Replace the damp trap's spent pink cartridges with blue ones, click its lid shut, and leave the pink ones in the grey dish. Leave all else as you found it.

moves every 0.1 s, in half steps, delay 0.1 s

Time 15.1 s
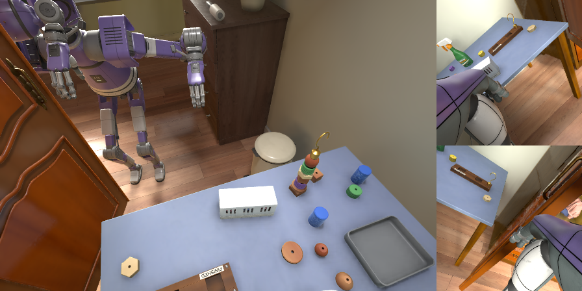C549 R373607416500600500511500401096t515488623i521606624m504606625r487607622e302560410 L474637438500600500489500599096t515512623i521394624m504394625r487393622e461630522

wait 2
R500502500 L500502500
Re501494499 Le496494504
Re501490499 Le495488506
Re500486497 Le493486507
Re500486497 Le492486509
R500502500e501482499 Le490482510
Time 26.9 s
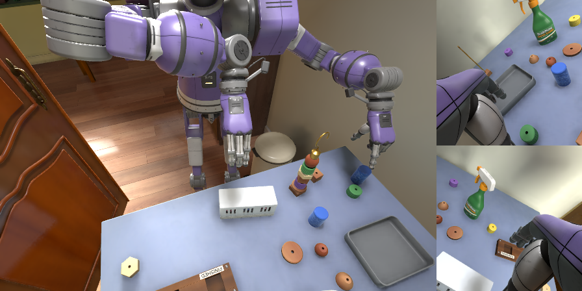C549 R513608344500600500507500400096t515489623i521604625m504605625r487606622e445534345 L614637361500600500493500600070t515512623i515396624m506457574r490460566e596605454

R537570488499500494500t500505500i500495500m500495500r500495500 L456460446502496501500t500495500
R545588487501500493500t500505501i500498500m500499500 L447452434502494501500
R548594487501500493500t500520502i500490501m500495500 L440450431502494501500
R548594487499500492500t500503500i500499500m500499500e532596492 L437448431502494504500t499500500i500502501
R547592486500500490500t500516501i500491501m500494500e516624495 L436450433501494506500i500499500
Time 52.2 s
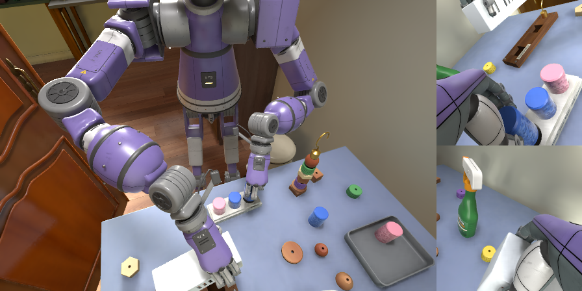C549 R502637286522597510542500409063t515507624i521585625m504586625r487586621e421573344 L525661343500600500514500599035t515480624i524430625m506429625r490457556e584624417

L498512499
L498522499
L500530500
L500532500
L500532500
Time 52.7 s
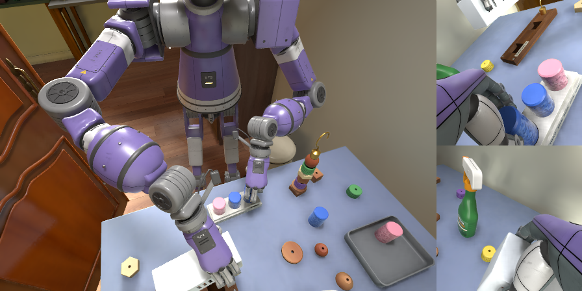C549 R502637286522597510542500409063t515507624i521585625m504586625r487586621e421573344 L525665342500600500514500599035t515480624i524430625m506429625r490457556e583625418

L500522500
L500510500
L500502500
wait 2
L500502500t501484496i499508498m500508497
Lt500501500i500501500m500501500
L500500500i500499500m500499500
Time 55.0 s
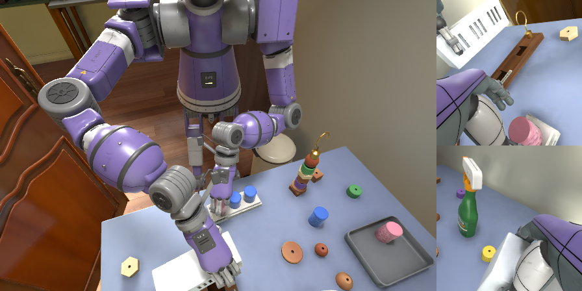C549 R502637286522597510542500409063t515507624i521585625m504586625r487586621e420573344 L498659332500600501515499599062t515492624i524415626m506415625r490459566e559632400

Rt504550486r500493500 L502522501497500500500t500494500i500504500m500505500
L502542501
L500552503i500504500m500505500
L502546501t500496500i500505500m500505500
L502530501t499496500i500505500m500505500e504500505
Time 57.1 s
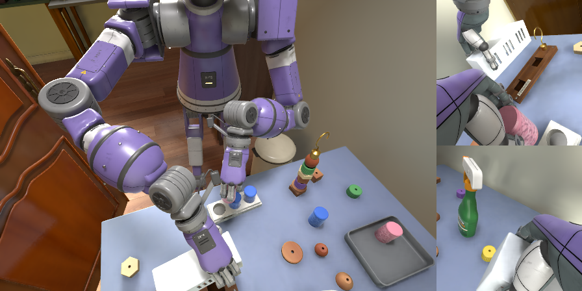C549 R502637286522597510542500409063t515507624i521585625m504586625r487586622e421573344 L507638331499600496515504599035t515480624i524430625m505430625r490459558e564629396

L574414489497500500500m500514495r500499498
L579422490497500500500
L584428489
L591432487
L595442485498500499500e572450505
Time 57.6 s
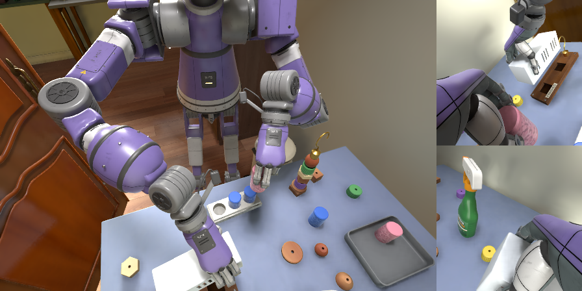C549 R502637286522597510542500409063t515507624i521585625m504586625r487586622e420573344 L528617328498600494516506599035t515480624i524430625m506430625r490458556e576620390

L601452484497500500500e585442520
L605460482
L603474481
L608486478
L610504476
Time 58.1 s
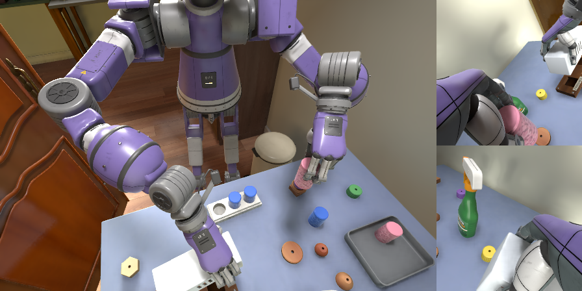C549 R502637286522597510542500409063t515507624i521585625m504586625r487586622e420573344 L555606324498600493516507598035t515480624i524430625m506430625r490458556e594608395

L606518474
L603532471
L598544472
Rt501550486 L592556470501500498500
L584564469
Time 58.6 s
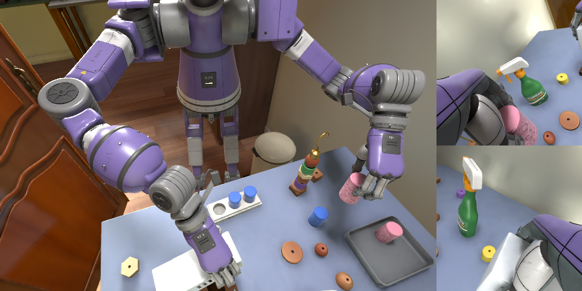C549 R502637286522597510542500409063t515507624i521585625m504586625r487586622e420573344 L583614316498600493516507598035t515480624i524430625m506430625r490458556e600605405

L579572467501498498500
L573578468501498498500
L566582467502500497500
L560586468502500497500
L556592470502498497500
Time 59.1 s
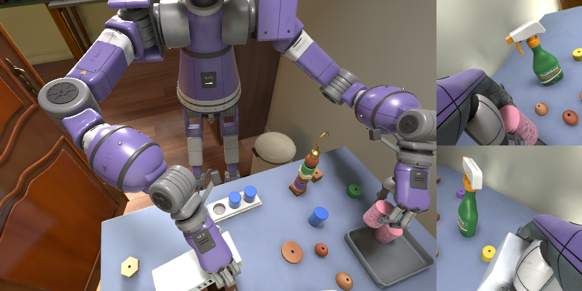C549 R502637286522597510542500409063t514507624i521585625m504586625r487586622e420573344 L603634308499600495516505599035t515480624i524430625m506430625r490458556e599606404

L550596471504498498500
L544598473
L537600475502498497500
L522590482502498497500
L511578489
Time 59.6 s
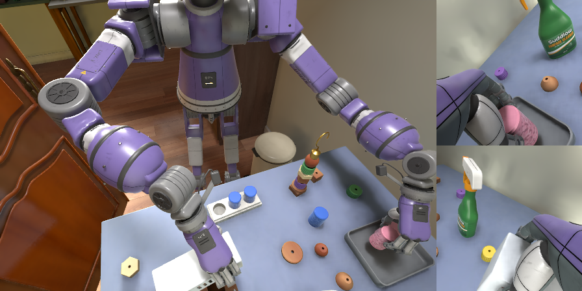C549 R502637286522597510542500409063t514507624i521585625m504586625r487586622e420573344 L616660301499600499514502599035t515480624i524430625m506430625r490458556e593608393

L502554494501500498500t502468490r499499500
L498532496
L498514499
hold
hold
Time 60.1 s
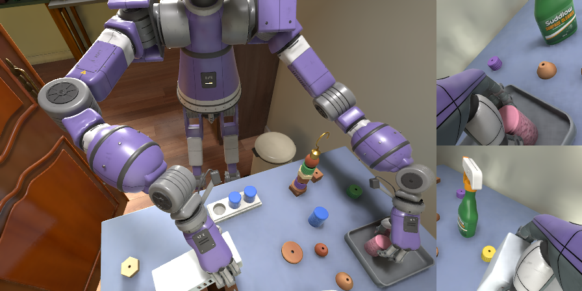C549 R502637286522597510542500409063t514507624i521585625m504586625r487586622e420573344 L617670300500600499514501599035t514480624i524430625m506429625r489457556e589608387

L500504500t501484497i499508498m500507498
Lt501500500i500501500m500501500
L498500499t500501500i500499500m500499500
L498496499t500501500i500498500m500499500
L499478502t500501500i500498500m500498500
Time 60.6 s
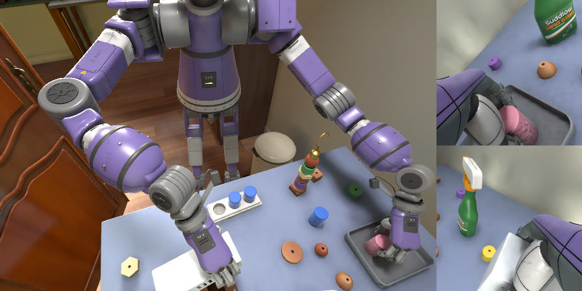C549 R502637286522597510542500409063t514507624i521585625m504586625r487586622e420573344 L617670300500600499514501599039t514482624i524428626m506428625r489457556e589608387

L499458502500502500500t500502500i500497500m500497500
L489444507496512502500t500507500i500492500m500491500r500502504
L478444516495524504500t501510500i500488500m500488500r501503506
L460460529494532505500t501508500r501503507
L441482540494534505500t501504500r500501505
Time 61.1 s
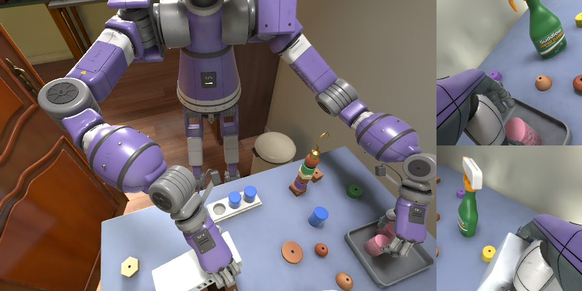C549 R502637286522597510542500409063t514507624i521585625m504586625r487586622e420573344 L614658302499600497525504597057t514490624i524418626m506417625r490459560e592608392

L432498546494534505500r500500504
L430502545494534505500
L430502545492534507500
L430504545492534507500r500500501
L433504544492534507500
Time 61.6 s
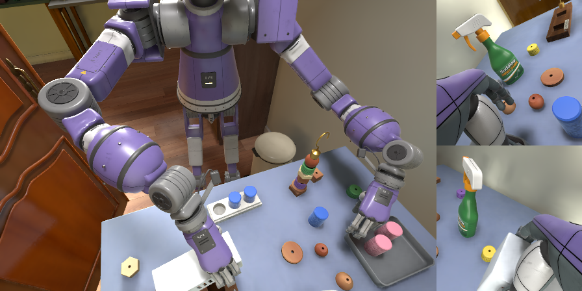C549 R502637286522597510542500409063t514507624i521585625m504586625r487586622e420573344 L595658314493599491554511583063t515492624i524415626m506414625r490460565e593613406

L433504544494534505500
L442504539494530505500
L456502527495522504500
L476502514499512502500
hold
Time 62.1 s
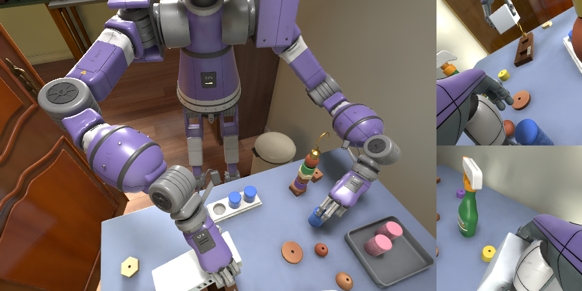C549 R502637286522597510542500409063t514507624i521585625m504586625r487586622e420573344 L580658323487598488573518566063t515492624i524415626m506414625r490460566e592617414

hold
hold
L501512498t500495500i500505500m500505500
L501528498
Rt503550486 L500542497t500495500m500505500
L498548499t500496500i500505500m501505500
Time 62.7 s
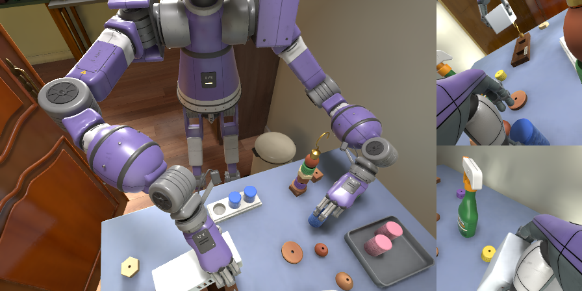C549 R502637286522597510542500409063t514507624i521585625m504586625r487586622e420573344 L580661323487598488573518566056t515489624i524418626m506418625r490460566e591617414

L500546500t500496500i500505500m501505500
L502534501t500496500i500505500m500505500
L500518500t500496500i500506500m500505500
Lt500496500i500506500m500505500
Lt500496500i500506500m500505500
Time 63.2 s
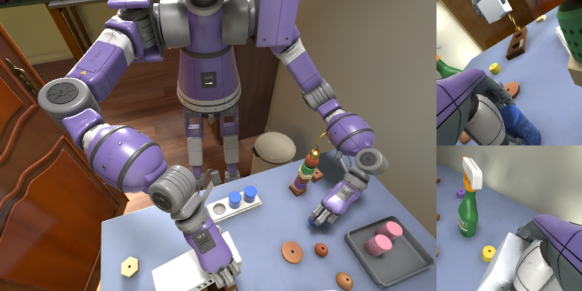C549 R502637286522597510542500409063t515507624i521585625m504586625r487586622e420573344 L580671323487598488573518566043t515483624i524425626m506425625r490460566e588620412

Lt500501500i500501500m500505500
Lt500495499i499504499m500503499
L500498500t501482496i499509497m500507497r500500498
L500478500499502502500t502470492i498514496m499511495r500500497
L500452500t503467491i498515496m499513495
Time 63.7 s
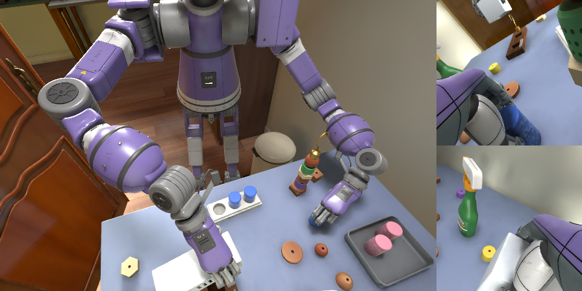C549 R502637286522597510542500409063t515507624i521585625m504586625r487586622e420573344 L580671323487598488573518566037t515482624i524430625m506430625r490460565e588620412

L500426503496500505500i498516496m499514495r500500497
L499408504495500506500r500500497
L498396506494500508500
L494394508494500508500t503468490r500500497e517482511
L490394510494500508500
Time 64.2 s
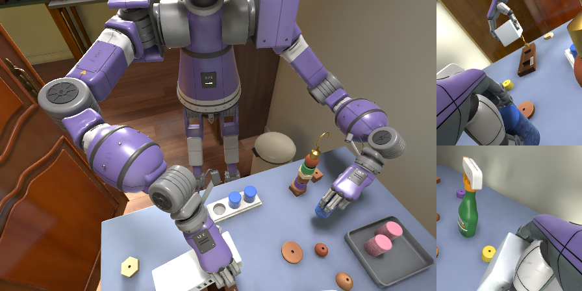C549 R502637286522597510542500409063t515507624i521585625m504586625r487586622e420573344 L580648324482597484573524564036t515481624i524430625m506430625r490460561e594616416

L487392510495498506500
L481398515495498506500r500499498
L471396518495498506500
L454406520498496506500
L438416518498494506500r500499498
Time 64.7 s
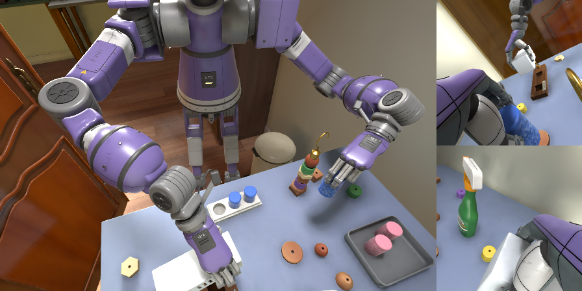C549 R502637286522597510542500409063t515507624i521585625m504586625r487586622e421573344 L574620328478595479570531565035t515481624i524430625m506430625r490459557e598610418

L419436513498494503500
L407456506498494503500
L396478503500492503500
L393498501500490503500e476524472
L393518498500490503500e466534469
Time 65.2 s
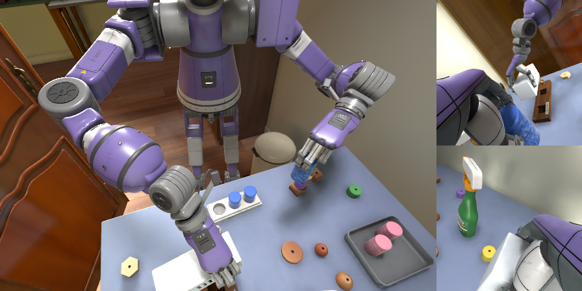C549 R502637286522597510542500409063t515507624i521585625m504586625r487586622e421573344 L550608330477595477565532569035t515480624i524430625m506430625r490458556e599609416

L397530496502488501500e458538470
L402540500503488500500e448544472
L405550502501486498500
L408562505504484498500
L415564505505484496500
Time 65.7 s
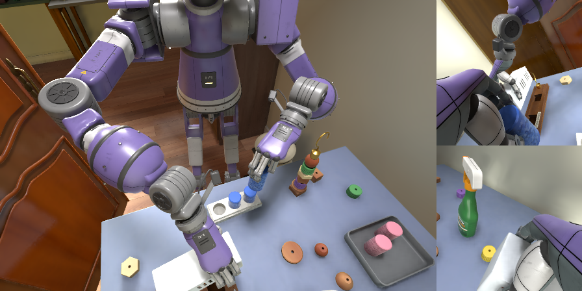C549 R502637286522597510542500409063t515507624i521585625m504586625r487586622e421573344 L523619330480595476556531577035t515480624i524430625m506430625r490458556e586620408

L422572506505484496500
L431580505505482496500
L438586505506480495500
L445592506508480493500
L456598504508480493500
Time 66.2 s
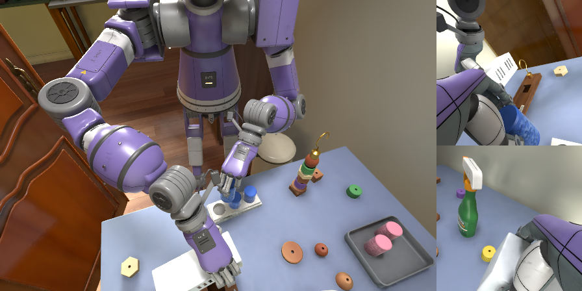C549 R502637286522597510542500409063t515507624i521585625m504586625r487586622e421573344 L504640331488597480543524587035t515480624i524430625m506430625r490458556e567632411

L469596504506482495500
L483580502504484495500
L494558501502488497500
L500530500
L500510500
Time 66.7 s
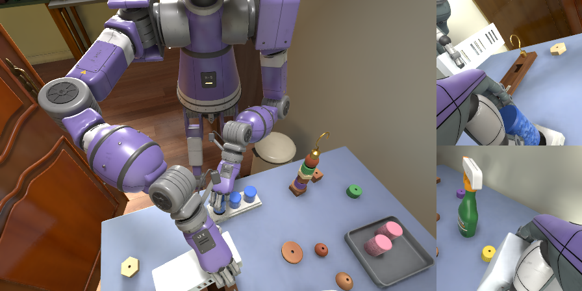C549 R502637286522597510542500409063t515507624i521585625m504586625r487586622e421573344 L498660332494598483531518593035t515480624i524430625m506430625r490458556e554637419

hold
hold
L498508499504500498500
L497518498510500497500
L498526499
L501530498
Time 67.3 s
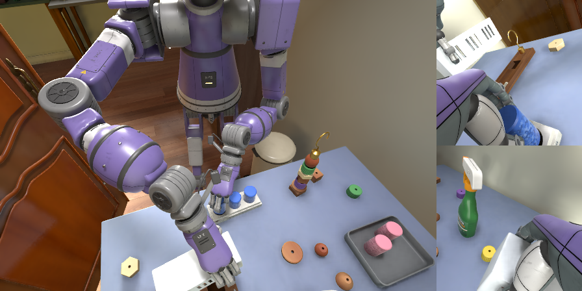C549 R502637286522597510542500409063t515507624i521585625m504586625r487586622e420573344 L498663332495599486531515594035t515480624i524430625m506430625r490458556e553637418

L502532501
L502528501
L500518500
Lt502468490m500513496r500499500
hold
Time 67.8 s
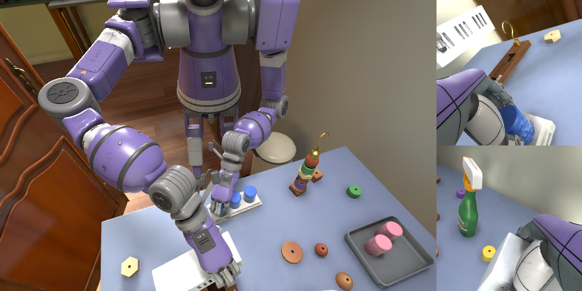C549 R502637286522597510542500409063t515507624i521585625m504586625r487586622e420573344 L498670332495599487531514594035t515480624i524430625m506430625r490458556e553637420

hold
L500502500t501484497i499508498m500507498
Lt501500500i500501500m500501500r500501500
L500500500t501501500i500499500m500499500
L500494500t501501500i500498500m500499500
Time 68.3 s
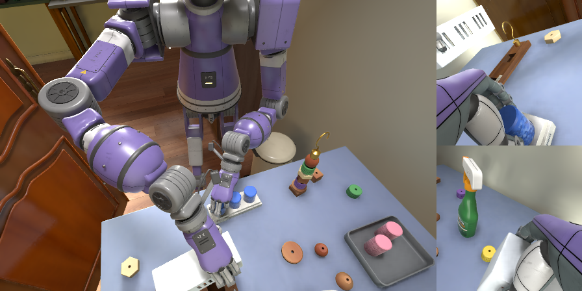C549 R502637286522597510542500409063t515507624i521585625m504586625r487586622e420573344 L498670332495599487531514594038t514482624i524429625m506429625r490457556e553637420

L499474502t500501500i500498500m500498500
L503450500t500502500i500497500m500497500
L518424499495500504500t500507500i500492500m500491500r500501504
L538412499492502507500t500510500i500488500m500488500r500501505
L561412499492502507500t500507500r500500507
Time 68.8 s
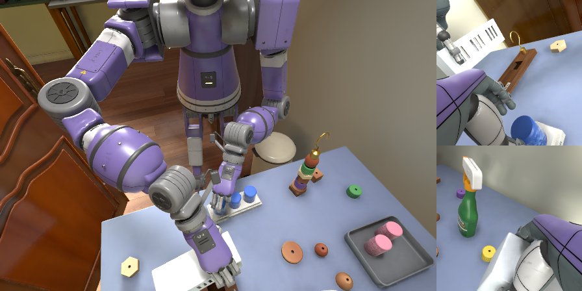C549 R502637286522597510542500409063t515507624i521585625m504586625r487586622e420573344 L500658332493599485531517594050t515487625i524422625m506422625r490459558e554637418

R502500504 L580422498492502507500r500501506
R508498519499502502500t504550486m501484498 L588428497494502505500r500501505
R518496539500502503500 L588432497495502504500
R531496564501502506500 L590430499
R539498583499502507500 L590430499499500502500
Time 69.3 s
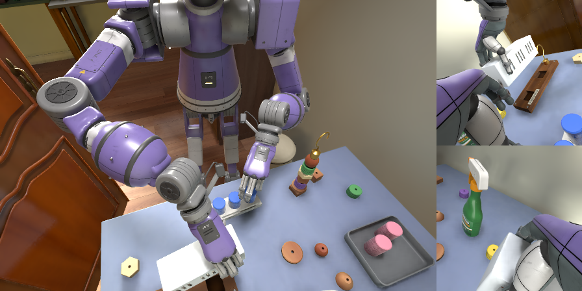C549 R505636291521597510541500409063t515507624i521585625m504586626r487586622e420573344 L522637331488597479532524592062t515492624i524415625m506415625r490460565e572631418

R545500593498502506500 L589430496500500500500
R544504597498502506500 L589430493502500497500
R544506597499502507500 L589434490505498496500
R542506596501502506500 L592438485506498495500
R542508596499502504500 L593444478508498493500
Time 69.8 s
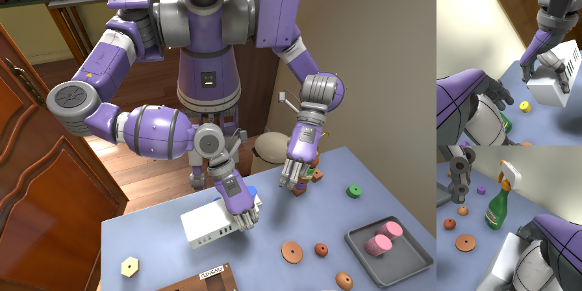C549 R516637316516598508539501408063t516507624i521585625m504586626r487586622e424575343 L546619329490598480532522592062t515492624i524415625m506415625r490460566e591618415

R541514597498502503500 L592452473509498492500
R539526593498502503500 L576466473508498493500
R532540583498500503500 L554480479506498495500
R523564561498500503500 L530490488
R514580534498500503500
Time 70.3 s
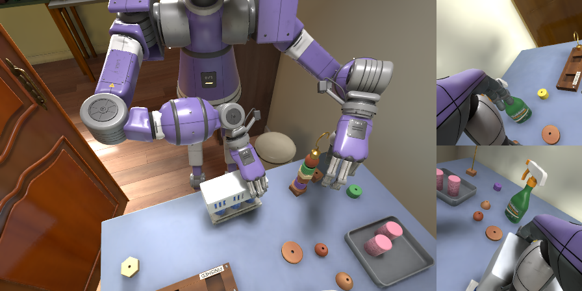C549 R526644340513599505537500407063t516507624i521585625m504586626r487586622e436583343 L566609324496599487532514594062t515492624i524415625m506415625r490460566e601606409

R506572515 L500500500
R501558506502500501500 L500500500
R501544496506502502500
R502540491509500505500
R503538490511500506500
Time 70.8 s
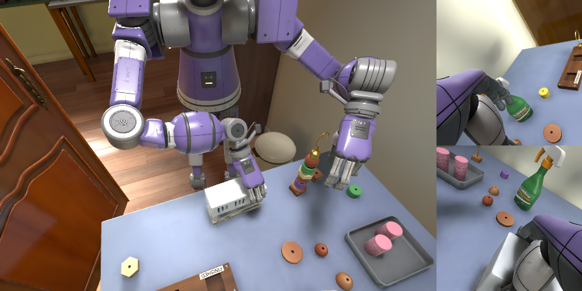C549 R528661343511599507537503407063t516507624i521585625m504586626r487586622e441593347 L566609324496599487532514594062t515492624i524415625m506415625r490460566e601605409

R503536492514500505500t502550486r501493499
R502522497
hold
hold
R498502499499498502500
R498506499
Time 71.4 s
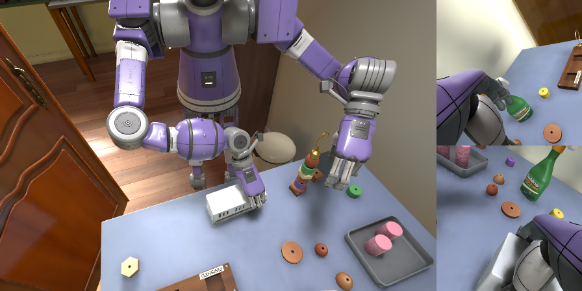C549 R528667342508599514537510408063t516507624i521585625m504586626r488586622e443594347 L566609324496599487532514594062t515492624i524415625m506415625r490460566e601605409

R500508500
R500508503
R498506506
R495502509
R497502508497500500500
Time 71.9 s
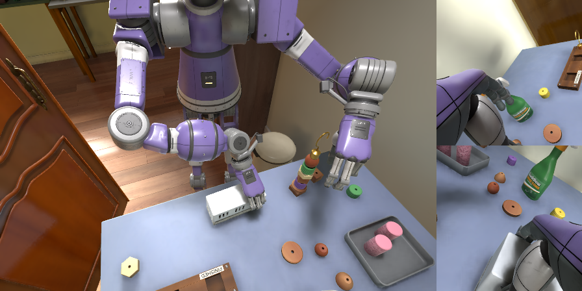C549 R528669342508599514537510408063t516507624i521585625m504586626r488586622e443595348 L566609324496599487532514594062t515492624i524415625m506415625r490460566e601605409

R498506506494500498500
R498512506488500496500
R496516505484500495500
R499510502
hold
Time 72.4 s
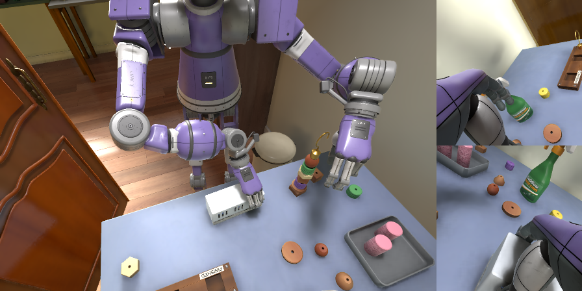C549 R527671344510599506538501407063t515507624i521585625m504586626r488586621e442598349 L566609324496599487532514594062t515492624i524415625m506415625r490460566e601605409

R500500500500500500500
R500500500
Rt501539492i500477497m500488498r500494500
R500500500t500514500i500492500m500496500r500498500
Rt500499500i500501500m500501500r500501500
R500498500t500499500r500501500
R498496499t500499500i500502500m500502500r500502500
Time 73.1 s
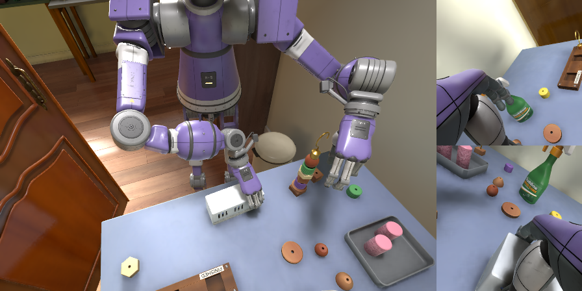C549 R527672344511599505538500407066t515505625i521586625m504586626r488586622e442599350 L566609324496599487532514594062t515492624i524415625m506415625r490460566e601605409

R485496493502500504500t500499500i500502500m500503500r500503500
R470498487505500509500t500496499i500506500m500506500r500506500
R449500478508500516500t500491499i500510500m500510500r500511500
R438500472510500520500t500492500i500510500m500509500
R444500474509500517500t500496500i500504500m500505499r500505500
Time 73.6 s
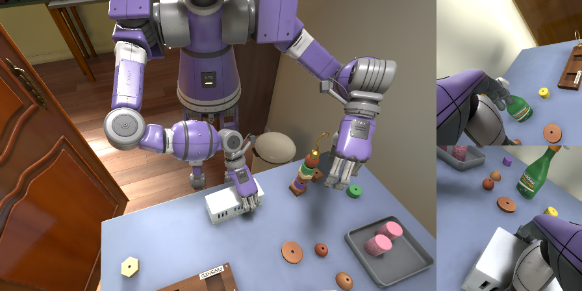C549 R521671341505600508538505407078t515500624i521593625m504593626r488594622e439596348 L566609324496599487532514594062t515492624i524415625m506415625r490460566e601605409

R461498482506500512500t500501500i500499500m500499499r500499500
R481498493502500507500t500502500
R494500498
hold
hold
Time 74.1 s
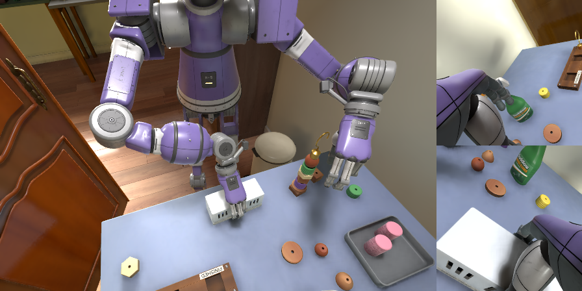C549 R511671337495599512536513408084t515497624i521596625m504596625r488597622e434591346 L566609324496599487531514594062t515492624i524415625m506415625r490460566e601605409

R500498500t500505500i500497500m500497500r500498500
Rt500511500i500492500m500491500r500492500
Rt500514500i500488500m500487500r500488500
R500502500t500514500i500488500m500488500r500488500
Rt500502500i500499500m500500501r500494500
R500506500t500520499i500492500m500496500r500499500
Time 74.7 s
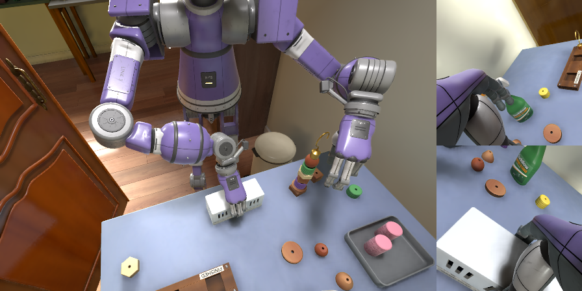C549 R511671337495599512537513408067t515505624i521588625m504587625r488587622e434591346 L566609324496599487532514594062t515492624i524415625m506415625r490460566e601605409

R500512500t502539494i499481499m500491499r500496500
R500520500t504552487i499473497m500485498r500494500
R500524500t504550487m500486498
R497530500t504551486i500471496m501484498r501493500
hold
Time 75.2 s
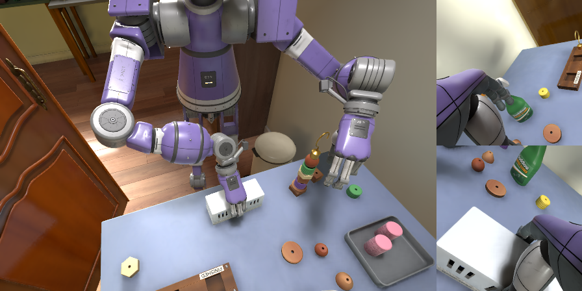C549 R511672337495599511537512408064t515508624i520587625m503587625r487587622e435592347 L566609324496599487532514594062t515492624i524415625m506415625r490460566e601605409

R497526500
R497516500
R497504500
R498496499
R498490499
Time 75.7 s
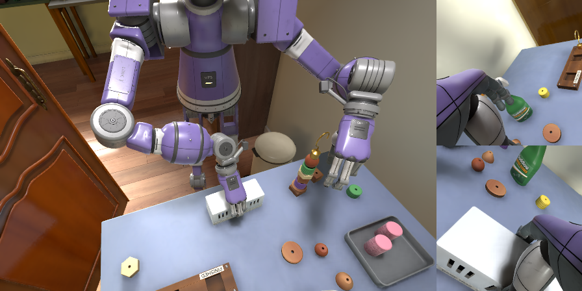C549 R511672337495599511537512408064t515508624i521587625m504588625r488587622e435592347 L566609324496599487531513594062t515492624i524415625m506415625r490460566e601605409

R500490500
hold
hold
hold
R499502502494500501500t502538492i499477498m500487498r500495500
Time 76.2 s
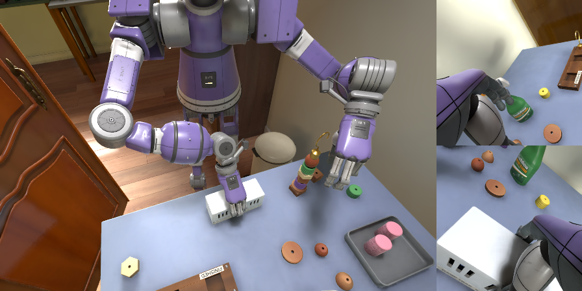C549 R511671337495599512536513408064t515509624i521588626m504588626r488588622e434591346 L566609323496599487532514594062t515492624i524415625m506415625r490460566e601605409

R498506506488500499500t500513499i500492500m500495499r500498500
R498502506491500498500t500499500i500501500m500501500r500501500
R499496502t500499500i500501500m500501500r500501500
R500494500t500499500i500502500m500502500r500502500
R500488500t500498500i500502500m500502500r500502500
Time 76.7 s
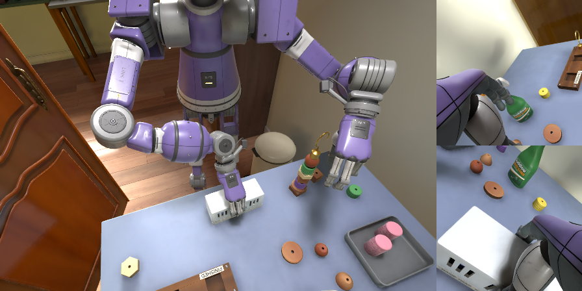C549 R511671338495600507537508407069t516506624i521590626m504590626r488589622e434592347 L566609324496599487532514594062t515492624i524415625m506415625r490460566e601605409

R499472502t500494500i500505500m500505500r500506500
R499454502t500488500i500510500m500510500r500511500
R500426500t500486500i500511500m500514500r500515500
R500406500t500488499i500508499
R500394500t500494499i500505498m500506499
